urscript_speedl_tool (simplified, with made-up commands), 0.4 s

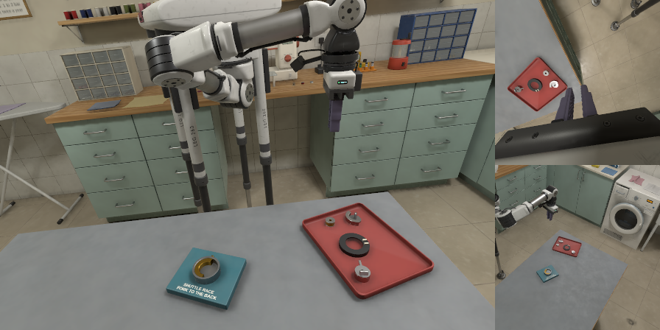R 175 232 565, -1 100 0, 14 0 99, 15. Camera 1275, -5 49 87, 100 10 0

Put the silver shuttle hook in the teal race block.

speedl(in_tool([-0.034, -0.061, 0.077, -0.01, -0.01, 1.42]), a=5)
rq_move(221)
